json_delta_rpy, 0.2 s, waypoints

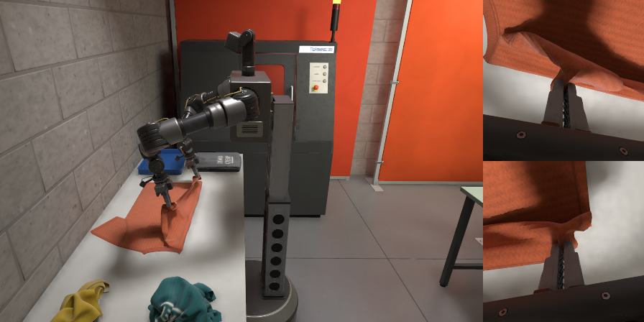R 344 -258 80, -30 1 -95, -2 -100 0, 4. L 424 201 147, -21 1 -98, -2 -100 0, 4. Base. Camera 108 1546 934, -2 -92 -39, -100 2 1

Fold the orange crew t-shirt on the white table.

{"right": {"position": {"x": -17.6, "y": 0.5, "z": 10.0}, "rotation": {"roll": 0.0, "pitch": -2.5, "yaw": 0.0}, "grip": 0.00}, "left": {"position": {"x": -39.7, "y": 1.1, "z": 22.9}, "rotation": {"roll": -0.3, "pitch": -1.5, "yaw": 0.0}}, "base": {"forward": 0.2, "left": 0.0, "turn_left": 0.0}}
